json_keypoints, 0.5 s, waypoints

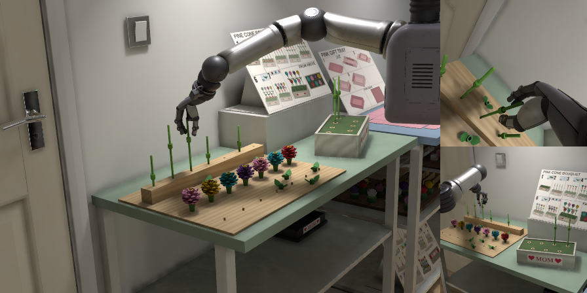R 658 -44 924, 0 0 -100, 95 -31 0, 26, tips 13 20 105, 20 59 105, 6 59 105, -8 34 55. Base. Camera -15 1337 1311, 37 -89 -27, -93 -38 -5
{"arm": {"points": [658.4, -44.6, 1044.5, 636.4, -37.0, 924.5, 680.0, -51.1, 924.4], "thumb": [13.0, 20.2, 104.7], "index": [20.0, 58.6, 105.2], "middle": [5.6, 58.6, 105.3], "ring": [-8.5, 33.7, 55.3]}, "base": [0.0, 0.0, 0.000]}

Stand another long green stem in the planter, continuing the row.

{"arm": {"points": [658.2, -42.7, 1026.4, 644.4, -38.7, 906.4, 671.4, -47.2, 906.4], "thumb": [12.1, 29.3, 104.8], "index": [20.0, 49.1, 105.3], "middle": [5.6, 49.1, 105.3], "ring": [-8.4, 33.8, 55.1]}, "base": [-0.3, 0.2, 0.000]}
